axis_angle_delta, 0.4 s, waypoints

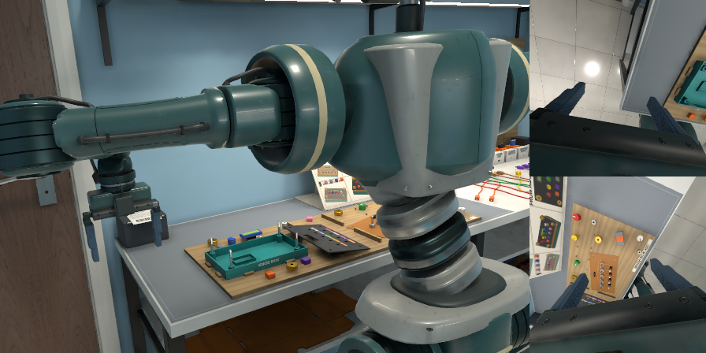R 359 -487 226, 8 10 -99, -83 -55 -12, 110. L 361 407 123, 0 -1 -100, 0 -100 1, 110. Base. Camera -488 539 448, 86 -45 -24, -48 -88 -6

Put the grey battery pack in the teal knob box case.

right position: 2.1 -0.2 -8.2; rotation: -0.60 0.52 -0.61 7.8
left position: 0.0 0.0 0.0
base: 0.0 0.0 0.0
